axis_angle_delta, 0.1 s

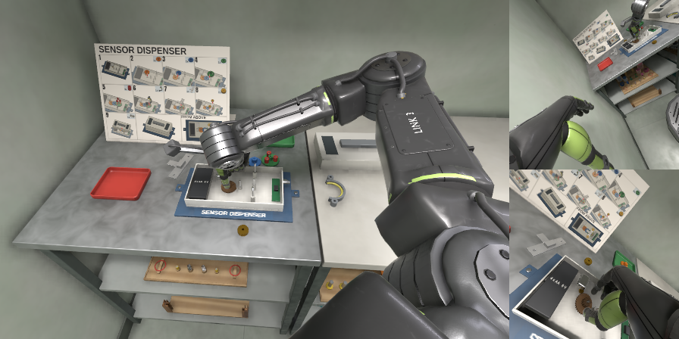R 488 -251 853, 1 1 -100, 77 -64 0, 15, tips 15 26 125, 15 68 126, 6 43 74, -10 40 66, -21 39 60. L 268 415 1075, 0 0 -100, -85 53 0, 96, tips 15 12 123, 21 -106 124, 4 -106 125, -13 -107 122, -28 -104 102. Base. Head -36 45. Camera 87 -47 1332, 57 -41 -71, -59 -81 0

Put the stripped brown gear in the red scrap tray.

right position: 0.0 0.0 -0.5; gripper: 1.5; thumb: 0.0 0.1 0.0; index: 0.0 0.0 0.0; middle: 0.0 0.0 0.0; ring: 0.0 0.0 0.0; little: 0.1 0.0 0.0
left position: 0.0 0.0 0.0
base: 0.0 0.0 0.0
head: 0.1 0.0
